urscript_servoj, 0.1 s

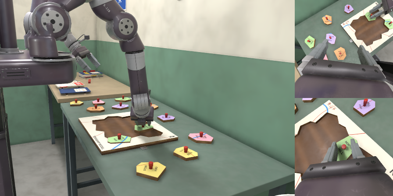R joints 2 44 81 46 112 45 11, 444 -51 45, 38 65 -66, 86 -51 0, 42. L joints 58 26 21 131 83 43 -7, 319 319 252, 55 -40 -73, -69 -71 -13, 94. Torso joints 836. Base. Camera -36 -1005 431, 45 86 -25, 89 -46 2
servoj([0.0269, 0.7722, 1.4051, 0.8102, 1.9485, 0.7910, 0.1932]) # right
rq_move(140) # right
servoj([1.0195, 0.4539, 0.3600, 2.2827, 1.4527, 0.7548, -0.1303]) # left
rq_move(0) # left
set_torso([0.836])
set_base([0.000, 0.000, 0.0000])

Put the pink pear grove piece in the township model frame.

servoj([0.0278, 0.7135, 1.4168, 0.8500, 1.9408, 0.7884, 0.2028]) # right
